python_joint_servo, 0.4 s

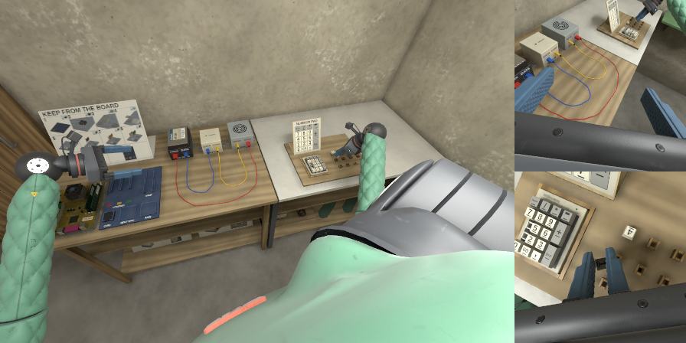R joints -2 20 54 95 41 -95 121, 483 -811 86, 48 12 -87, 25 -97 0, 15. L joints 29 21 -25 105 -94 77 -49, 731 1 337, -1 -91 -42, -100 2 -1, 110. Torso joints 945. Base. Camera 122 -49 839, 51 -38 -77, -59 -81 0
right.servo_j([-0.036, 0.353, 0.936, 1.657, 0.719, -1.656, 2.110])
right.gripper.move(0.015)
left.servo_j([0.499, 0.372, -0.443, 1.841, -1.639, 1.345, -0.851])
left.gripper.move(0.110)
torso.move(0.945)
base.move(0.000, 0.000, 0.000)

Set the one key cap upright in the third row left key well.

right.servo_j([-0.123, 0.461, 0.726, 1.663, 0.979, -1.761, 1.797])
right.gripper.move(0.009)
left.servo_j([0.499, 0.372, -0.443, 1.842, -1.640, 1.345, -0.850])
